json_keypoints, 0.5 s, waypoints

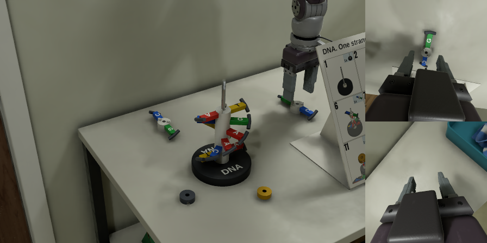R 276 -559 1004, 46 -37 -80, -63 -78 0, 60. L 388 112 858, 0 0 -100, 7 -100 0, 60. Base. Camera -444 941 1522, 72 -42 -55, -52 -86 -1
{"right": {"points": [220.8, -514.4, 1100.6, 301.2, -528.3, 1003.9, 251.1, -590.2, 1004.0]}, "left": {"points": [387.8, 112.1, 978.0, 390.7, 72.6, 858.0, 385.3, 152.0, 858.1]}, "base": [0.0, 0.0, 0.000]}

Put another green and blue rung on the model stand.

{"right": {"points": [221.0, -514.1, 1100.5, 301.3, -528.1, 1003.8, 251.2, -590.1, 1004.0]}, "left": {"points": [387.5, 112.1, 935.2, 390.4, 72.5, 815.1, 385.0, 151.9, 815.2]}}
